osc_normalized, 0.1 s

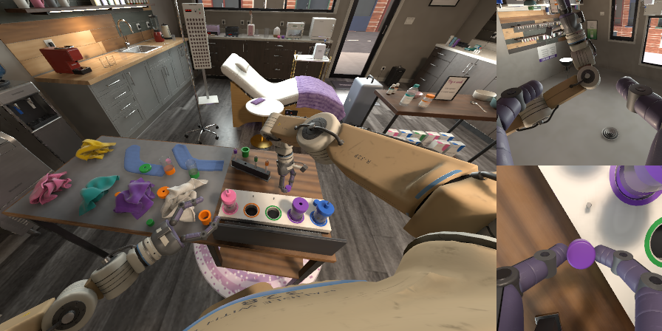R 420 -343 934, -26 -13 -96, -46 89 0, 20, tips 0 -17 145, 0 20 146. L 350 5 1080, 36 -93 0, 93 36 0, 69, tips 0 43 146, 0 -42 147. Base. Head -22 46. Camera 80 -10 1514, 65 -27 -71, -38 -93 1

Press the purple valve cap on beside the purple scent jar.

[-0.001, -0.004, 0.003, -0.011, -0.003, -0.017, 0.91, 0.000, 0.000, 0.000, 0.000, 0.000, 0.000, 0.000, 0.000, 0.000, 0.000, 0.000, 0.000, -0.10, 0.000, 0.000, 0.000, 0.000, 0.000, 0.000, 0.000, 0.000, 0.000, 0.000, 0.000]
